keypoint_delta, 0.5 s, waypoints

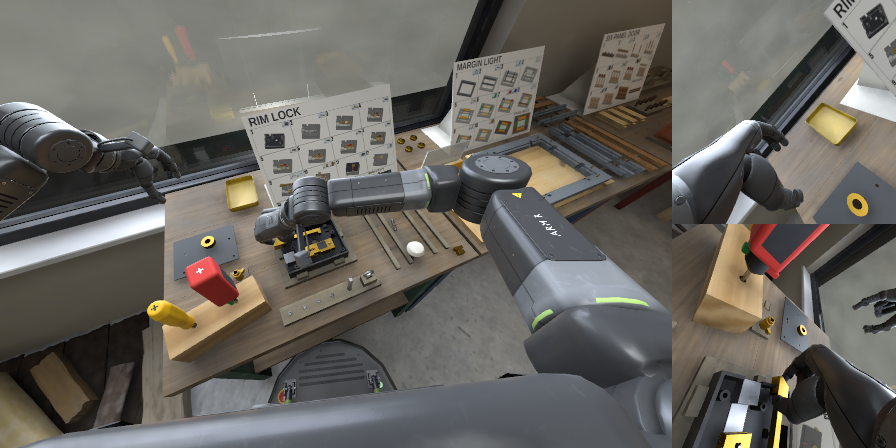R -142 509 301, 2 97 25, -100 3 -4, 8, tips 15 31 124, 15 64 125, 7 45 63, -10 43 56, -22 42 51. L -395 385 380, 0 100 0, 10 0 -100, 66, tips 15 -6 124, 24 -87 126, 6 -87 125, -10 -40 66, -22 -39 59. Base. Head -6 51. Camera 558, 1 82 58, 100 -1 0

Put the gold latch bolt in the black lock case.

R500503498492500500508499502t503525490i504476490m500500501r500500500l500500500 L500500500500500495499500504t500500500i500500500m500501500r500500499l500500500 B500500500
